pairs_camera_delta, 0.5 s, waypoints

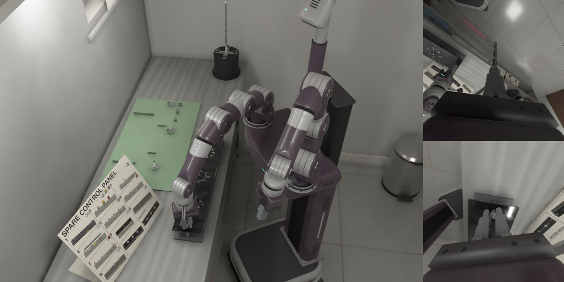R -96 326 1674, 3 72 70, -98 15 -12, 14. L 168 247 1416, -17 76 63, 35 64 -68, 0. Base. Camera 2309, -3 -72 -69

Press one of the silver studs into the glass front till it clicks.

R: position x=+0 y=+6 z=+6 grip=-14 | L: position x=+0 y=+0 z=+0 rotation rx=-0.1 ry=+0.0 rz=+0.0 | base forward=+0 left=+0 turn_left=+0.0
